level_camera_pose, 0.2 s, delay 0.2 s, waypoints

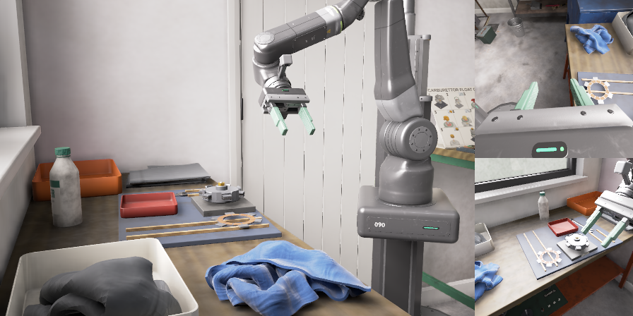R 137 111 1083, 26 64 -73, -93 -4 -37, 60. Camera 312, 0 16 99, 100 1 0
R534528521526564427407496463060

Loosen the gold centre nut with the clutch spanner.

R518531528506564423400498491060
